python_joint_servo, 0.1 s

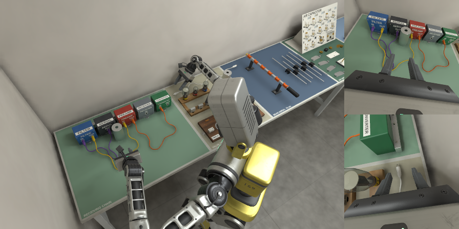R joints 56 45 -20 45 -99 94 -78, 563 -422 57, 29 57 -77, 89 -46 0, 54. L joints 113 73 -113 122 -105 33 25, 501 209 175, 68 -45 -58, -56 -83 0, 37. Torso joints 330. Base. Camera 39 552 1156, 31 -53 -79, -86 -51 1
right.servo_j([0.985, 0.791, -0.345, 0.778, -1.727, 1.632, -1.361])
right.gripper.move(0.054)
left.servo_j([1.964, 1.270, -1.971, 2.121, -1.836, 0.581, 0.431])
left.gripper.move(0.037)
torso.move(0.330)
base.move(0.000, 0.000, 0.000)

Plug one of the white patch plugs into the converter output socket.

right.servo_j([0.981, 0.786, -0.329, 0.779, -1.741, 1.638, -1.360])
left.servo_j([1.964, 1.270, -1.971, 2.122, -1.838, 0.580, 0.432])
